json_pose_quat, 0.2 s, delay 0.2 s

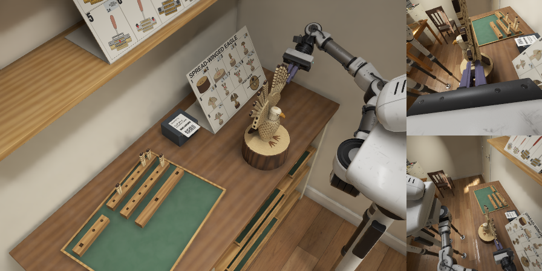R 626 -278 1138, -5 91 -41, 100 5 -2, 6. Base. Camera 176 822 2209, 39 -50 -78, -79 -61 -1
{"arm": {"position": [0.626, -0.278, 1.138], "rotation": [0.400, -0.581, -0.604, -0.371], "gripper": 0.006}, "base": [0.000, 0.000, 0.000]}

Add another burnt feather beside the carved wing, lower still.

{"arm": {"position": [0.626, -0.272, 1.135], "gripper": 0.000}}
